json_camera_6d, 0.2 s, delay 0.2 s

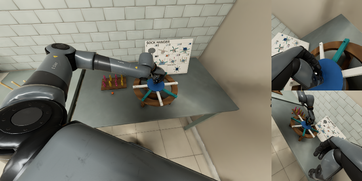R 522 66 315, 0 58 82, -53 -69 49, 38, tips 17 20 124, 26 74 124, 6 74 124, -13 40 67. L 152 -65 647, 1 58 81, -89 38 -26, 18, tips 16 -26 124, 25 -59 124, 6 -63 124, -14 -42 57. Base. Camera 1446, 0 -58 -81
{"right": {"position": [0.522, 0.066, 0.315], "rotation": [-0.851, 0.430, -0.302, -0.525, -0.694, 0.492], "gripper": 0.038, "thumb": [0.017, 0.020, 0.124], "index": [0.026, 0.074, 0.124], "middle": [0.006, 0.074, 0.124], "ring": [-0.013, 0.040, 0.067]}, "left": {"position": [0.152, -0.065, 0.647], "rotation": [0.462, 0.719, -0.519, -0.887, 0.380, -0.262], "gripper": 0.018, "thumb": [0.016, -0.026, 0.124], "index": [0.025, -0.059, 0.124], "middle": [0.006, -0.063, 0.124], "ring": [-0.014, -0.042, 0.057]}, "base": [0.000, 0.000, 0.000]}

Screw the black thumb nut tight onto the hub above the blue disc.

{"right": {"position": [0.523, 0.065, 0.316], "rotation": [-0.851, 0.429, -0.303, -0.525, -0.694, 0.493], "gripper": 0.038, "thumb": [0.017, 0.019, 0.124], "index": [0.026, 0.074, 0.124], "middle": [0.006, 0.075, 0.124], "ring": [-0.013, 0.040, 0.067]}, "left": {"position": [0.150, -0.062, 0.651], "rotation": [-0.030, 0.810, -0.586, -1.000, -0.024, 0.017], "gripper": 0.003, "thumb": [0.020, -0.061, 0.111], "index": [0.024, -0.046, 0.119], "middle": [0.006, -0.045, 0.115], "ring": [-0.013, -0.042, 0.057]}, "base": [0.000, 0.000, 0.000]}
